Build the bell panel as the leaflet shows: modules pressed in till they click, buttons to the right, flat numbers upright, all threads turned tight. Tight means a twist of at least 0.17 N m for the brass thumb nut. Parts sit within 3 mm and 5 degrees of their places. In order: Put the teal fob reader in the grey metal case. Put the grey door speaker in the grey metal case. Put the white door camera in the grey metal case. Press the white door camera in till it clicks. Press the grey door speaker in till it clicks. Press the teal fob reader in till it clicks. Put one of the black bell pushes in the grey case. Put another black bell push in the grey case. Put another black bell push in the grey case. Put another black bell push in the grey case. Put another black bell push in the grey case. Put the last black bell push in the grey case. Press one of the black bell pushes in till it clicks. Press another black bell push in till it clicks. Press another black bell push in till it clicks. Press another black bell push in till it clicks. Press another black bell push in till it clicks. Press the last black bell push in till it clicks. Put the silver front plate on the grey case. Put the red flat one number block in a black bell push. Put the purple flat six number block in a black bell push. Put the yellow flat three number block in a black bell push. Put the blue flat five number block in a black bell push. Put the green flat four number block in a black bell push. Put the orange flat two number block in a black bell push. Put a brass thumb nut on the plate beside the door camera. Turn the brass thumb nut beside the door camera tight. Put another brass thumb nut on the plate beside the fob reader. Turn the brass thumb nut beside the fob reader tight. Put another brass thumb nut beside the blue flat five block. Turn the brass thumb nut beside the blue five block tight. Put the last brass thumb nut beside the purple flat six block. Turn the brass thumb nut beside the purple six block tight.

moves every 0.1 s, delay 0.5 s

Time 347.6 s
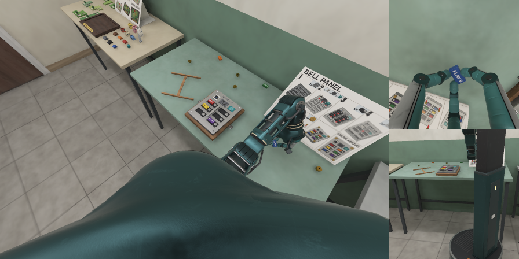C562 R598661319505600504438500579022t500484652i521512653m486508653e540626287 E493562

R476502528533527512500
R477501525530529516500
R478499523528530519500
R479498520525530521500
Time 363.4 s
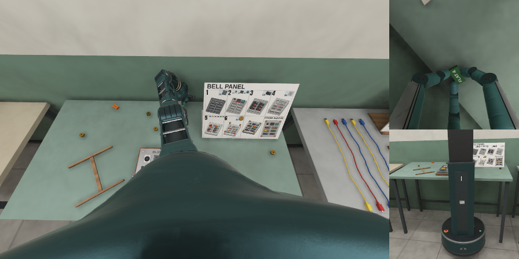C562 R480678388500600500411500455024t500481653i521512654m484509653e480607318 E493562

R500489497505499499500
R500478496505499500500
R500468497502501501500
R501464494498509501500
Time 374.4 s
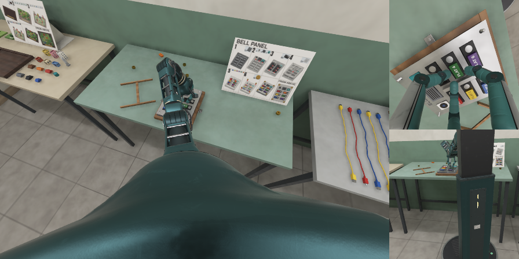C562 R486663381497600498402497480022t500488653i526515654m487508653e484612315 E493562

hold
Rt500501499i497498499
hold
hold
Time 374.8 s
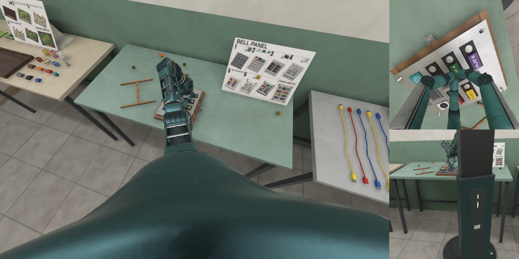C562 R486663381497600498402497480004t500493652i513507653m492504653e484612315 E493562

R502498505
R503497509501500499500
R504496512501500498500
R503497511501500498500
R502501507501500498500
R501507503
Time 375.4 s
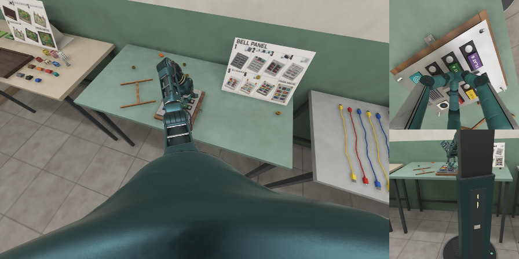C562 R486663382497600498402497480001t500492652i508504652m492504653e484612315 E493562

R500510500
R500509500
R500507500
R500504500
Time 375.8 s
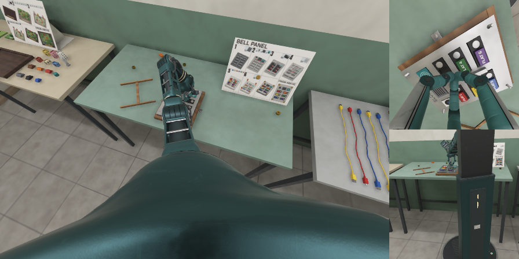C562 R487661386499600499402499480001t500492652i508504652m492504653e484608318 E493562

R500502499
R499501497
R499500496
R499500496
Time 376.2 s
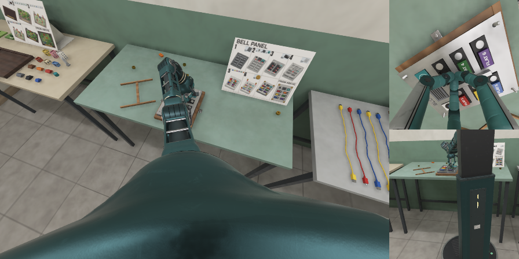C562 R488665386500600500402500480001t500492652i508504652m492504653e483607318 E493562

R499500496
R498500496
R499500496
R499500497
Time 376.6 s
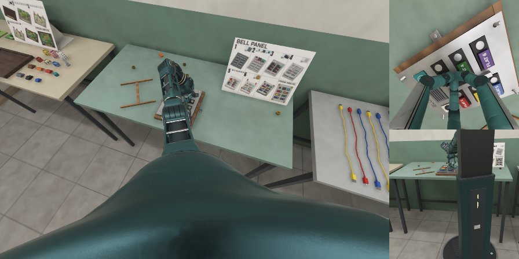C562 R487666386500600500402500480001t500492652i508504652m492504653e483608318 E493562

hold
R500499499
R500496499
R500492500
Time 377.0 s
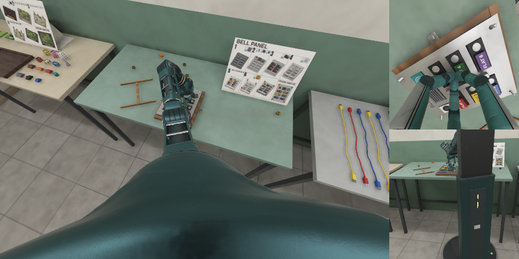C562 R487666384500600500402500480001t500492652i508504652m492504653e483610316 E493562

R500489500
R499487502
R492490509
R485493516
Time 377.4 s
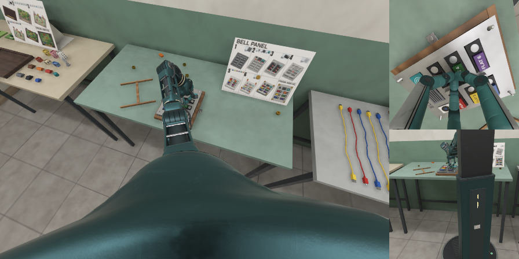C562 R487666383500600500402500480001t500492652i508504652m492504653e483611316 E493562

R487496513
hold
hold
hold
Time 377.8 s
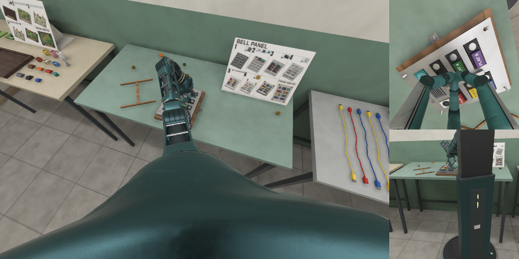C562 R486661384500600500402500480001t500492652i508504652m492504653e483611316 E493562

R501500500
hold
hold
hold
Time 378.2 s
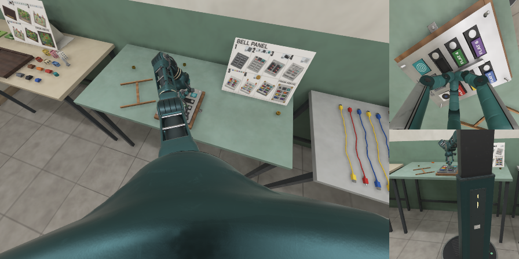C562 R482660388500600500402500480001t500492652i508504652m492504653e481602320 E493562

hold
R497500494502499501500t500496501i502501501m497501500
R493500489505498501500t500490501i507504501m493504500
R491501485506498501500t500486500i512507500m488507499
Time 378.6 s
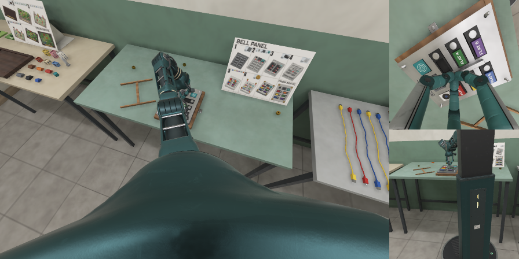C562 R482660388500600500402500480001t500492652i508504652m492504653e480602321 E493562

R492500487505498500500t500483500i515509500m485509500
R495500492t500484500i515509500m485509500
R498500497t500489500
hold
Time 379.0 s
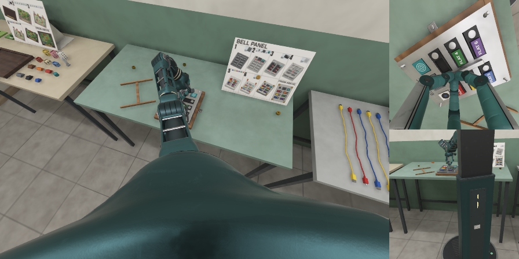C562 R481660387499600502402500479003t500490653i509505652m491505653e480604319 E493562

R500501500
hold
B493500506
B482500518
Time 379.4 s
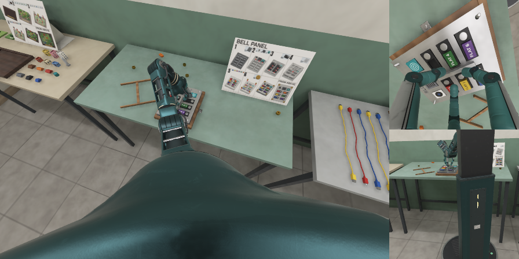C562 R479660383499600508403501477042t500470653i525514652m475514652e480615312 E493562

B469499532
R499496496 B457498544
R498496495 B447497553
R499498496501500500500 B439497559
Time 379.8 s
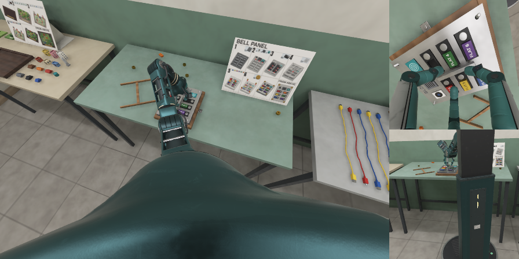C562 R479660383499600507403501477049t500467653i528516652m472516652e480615312 E493562

B435496563
R501500500 B433496565
B435496564
B439497559
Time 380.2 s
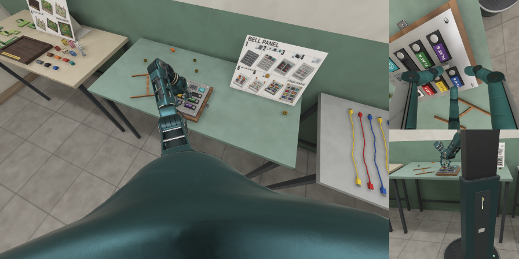C562 R478660382499600507403501477049t500467653i528516652m472516652e481615314 E493562

B445497553
B454498545
B466498534
R502502503 B479499520
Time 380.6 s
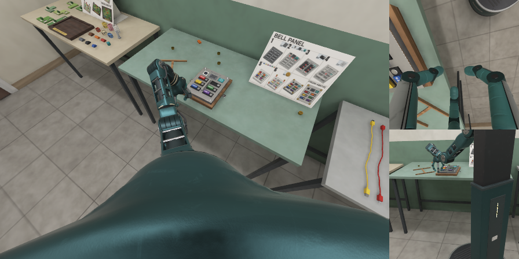C562 R478660383499600508403501477049t500467653i528516652m472516652e481615316 E493562

B492499507
R502503504 B503499501
R501502503 B513499502
B521500505
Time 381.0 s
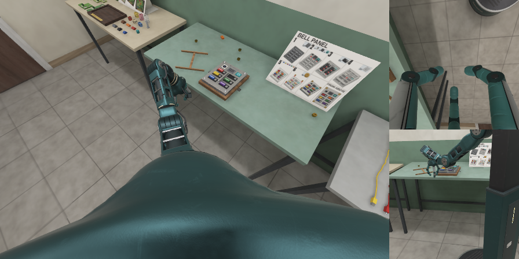C562 R478660383499600508403501477049t500467653i528516652m472516652e480615315 E493562

B530500509
B538500510
B545500511
B551500513
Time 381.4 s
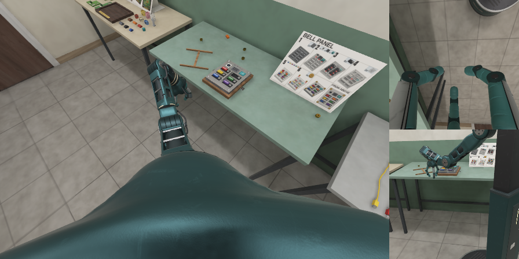C562 R479660383499600508403501477049t500467653i528516652m472516652e480615312 E493562

B557501514
B563501514
B567501514
B570501513
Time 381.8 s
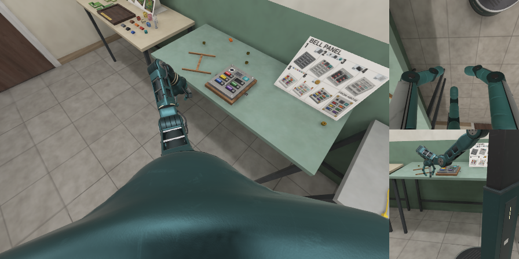C562 R479660383499600508403501477049t500467653i528516652m472516652e480615311 E493562

B573501515
B575501515
B575501515
R500500500 B574501514
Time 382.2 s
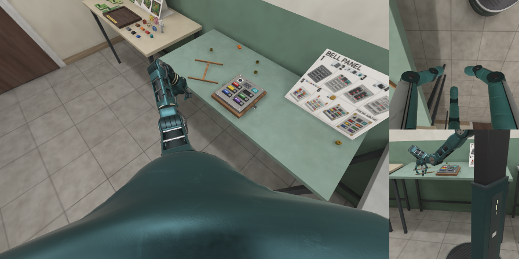C562 R478660383499600508403501477049t500467653i528516652m472516652e480615309 E493562

B572501514
B570501514
B566501513
B561501512
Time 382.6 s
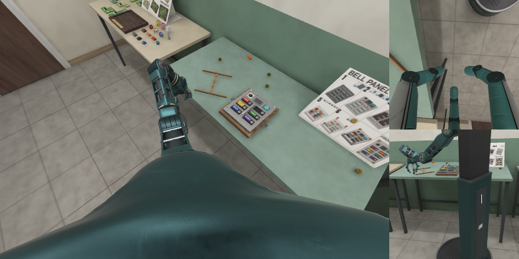C562 R478660383499600508403501477049t500467653i528516652m472516652e480615308 E493562

B555501510
B550501509
B543500507
B535500506
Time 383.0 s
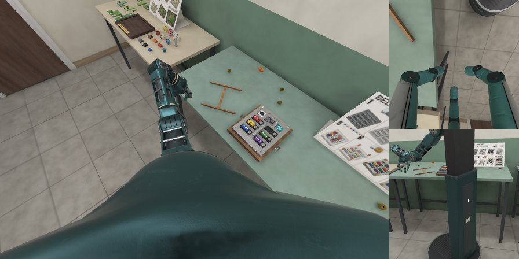C562 R479660383499600508403501477049t500467653i528516652m472516652e481615308 E493562

B527500505
B519500505
B510500502
B505500498
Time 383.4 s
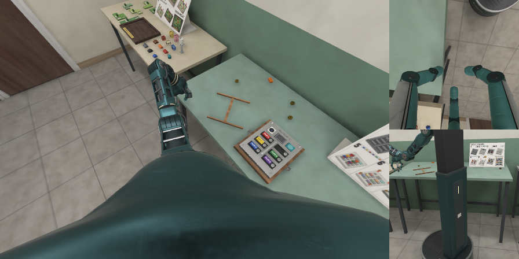C562 R479660383499600508403501477049t500467653i528516652m472516652e480615309 E493562

B507500489
B515500478
R501501502 B524499466
R501503504 B532499457
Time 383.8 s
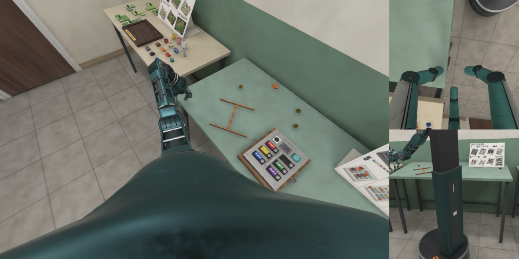C562 R479660382499600507403501477049t500467653i528516652m472516652e480615311 E493562

R502503504 B539498448
B546498440
B551497432
B555496427
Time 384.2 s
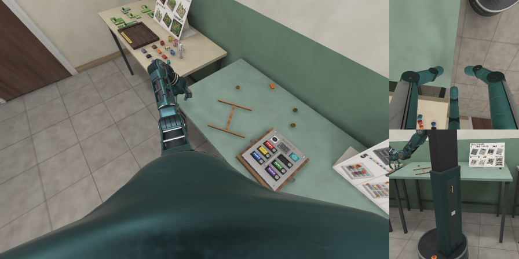C562 R479659384499600508403501477049t500467653i528516652m472516652e479615312 E493562

B559496421
B561496420
R501500501 B562495418
R502500500 B562495416
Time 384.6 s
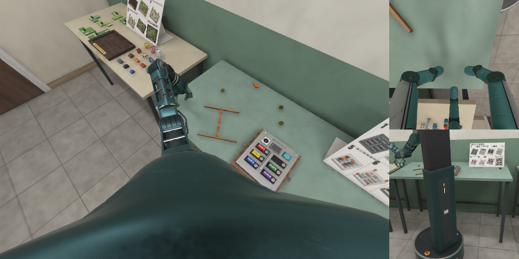C562 R479660383499600508403501477049t500467653i528516652m472516652e479615309 E493562

B561495419
B559496423
B555496427
B551496433
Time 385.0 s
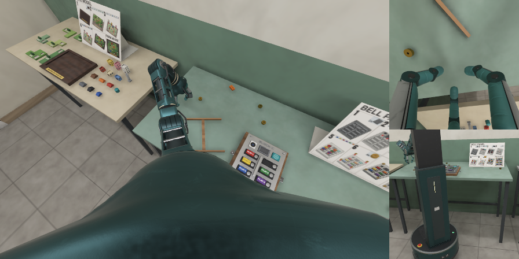C562 R479660383499600508403501477049t500467653i528516652m471516652e478615308 E493562

R500499499 B545497441
B539498451
R499499498 B531498460
B523499469
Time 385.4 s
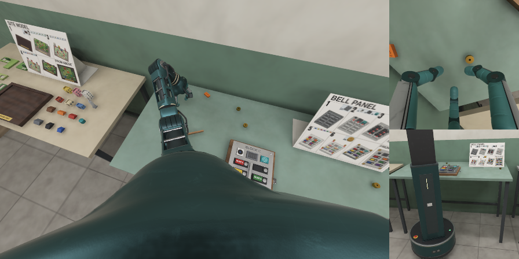C562 R479660383499600508403501477049t500467653i528516652m471516652e478615308 E493562

B515499481
R499498498 B507499491
R498498498
hold
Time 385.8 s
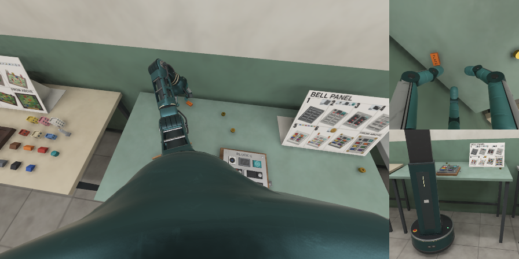C562 R479660383499600507403501477049t500467653i528516652m471516652e479615309 E493562

hold
hold
hold
hold
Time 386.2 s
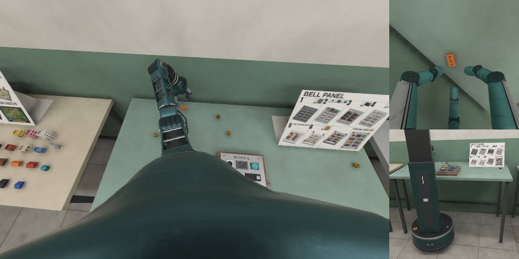C562 R479660382499600508403501477049t500467653i528516652m471516652e480615311 E493562

hold
hold
R503504499498484499500 B500500500
R506508499497467498500
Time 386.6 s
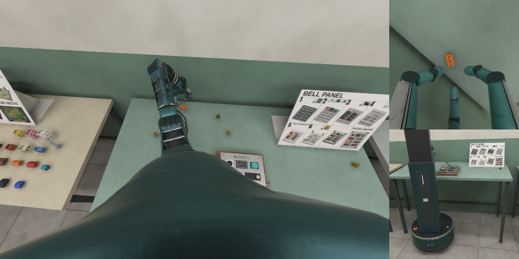C562 R479660383499600508403501477049t500467653i528516652m471516652e480615312 E493562

R507511498496456497500
R505512498497454498500
R503516499498466499500
R502517500498482500500
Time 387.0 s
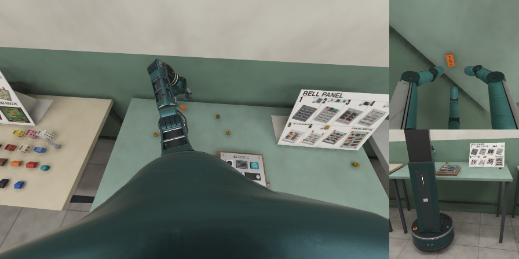C562 R479660383499600508403501475049t500467653i528516652m471516652e480615312 E493562

R500512501
hold
R500501500500500500500
hold
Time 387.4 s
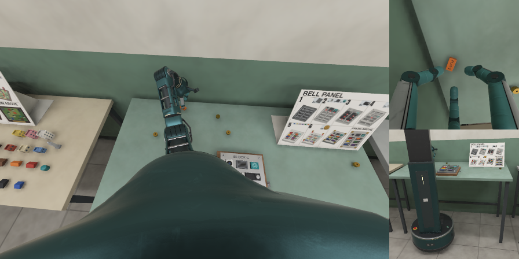C562 R481665382500600502434501425049t500467653i528516652m471516652e484623306 E493562

hold
hold
hold
Rt500496500i490494501m509495501
